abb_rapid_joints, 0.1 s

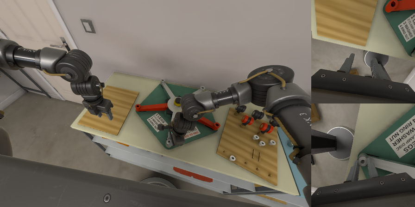R joints 84 8 -118 110 -53 -13 78, 376 -27 72, -6 19 -98, 94 33 0, 24. L joints 104 48 -116 131 -73 -3 -16, 399 310 203, 0 0 -100, -12 -99 0, 51. Torso joints 844. Base. Head 9 52. Camera 124 13 713, 61 10 -79, 16 -99 0
T_ROB_R: MoveAbsJ [84.0,7.8,-118.3,109.9,-52.6,-13.2,77.7], vmax, fine, tool0;
T_ROB_R: g_MoveTo 24.0;
T_ROB_L: MoveAbsJ [103.6,48.0,-115.6,130.8,-72.7,-3.0,-16.4], vmax, fine, tool0;
T_ROB_L: g_MoveTo 50.8;
Set_torso [843.9];
Set_base [0.0,0.0,0.0];
Set_head [9.2,51.9];

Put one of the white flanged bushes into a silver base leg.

T_ROB_R: MoveAbsJ [83.9,8.0,-118.3,110.0,-52.6,-13.2,77.7], vmax, fine, tool0;
T_ROB_R: g_MoveTo 42.0;
T_ROB_L: MoveAbsJ [103.6,48.0,-115.6,130.8,-72.7,-3.1,-16.3], vmax, fine, tool0;
